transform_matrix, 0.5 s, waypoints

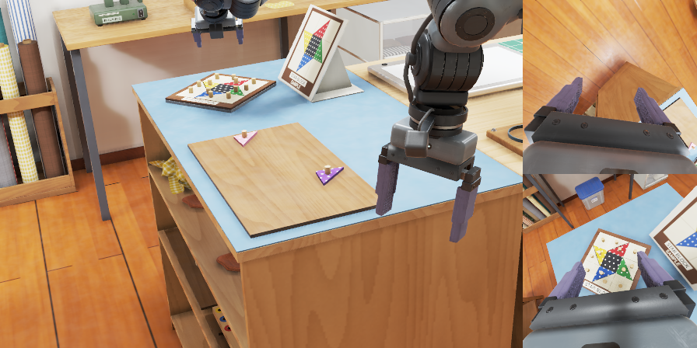R 365 -593 163, -21 -67 -71, -95 30 0, 94. L 387 455 179, 13 -2 -99, 55 -83 9, 94. Base. Camera 815 1188 653, -26 -86 -43, -95 32 -7
right matrix: -0.216 -0.952 -0.215 0.365 -0.678 0.305 -0.668 -0.593 0.702 0.001 -0.712 0.163; gripper: 0.094
left matrix: 0.823 0.554 0.126 0.387 0.561 -0.827 -0.024 0.455 0.091 0.090 -0.992 0.179; gripper: 0.094
base: 0.000 0.000 0.000

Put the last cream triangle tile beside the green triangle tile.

right matrix: -0.189 -0.962 -0.195 0.371 -0.680 0.271 -0.681 -0.592 0.708 0.003 -0.706 0.168
left matrix: 0.823 0.554 0.126 0.387 0.561 -0.828 -0.023 0.455 0.091 0.090 -0.992 0.179
